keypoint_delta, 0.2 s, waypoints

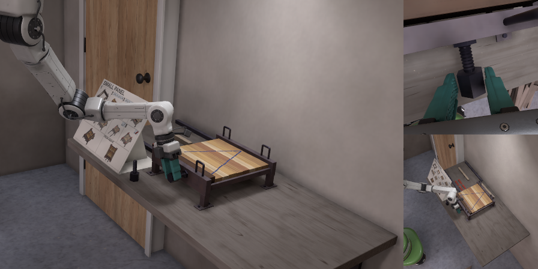R -38 751 1574, 27 95 -15, 59 -29 -76, 39. Base. Camera 842, 3 35 94, 100 -8 0

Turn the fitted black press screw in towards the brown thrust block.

R477507478543486540544486540 B500500500
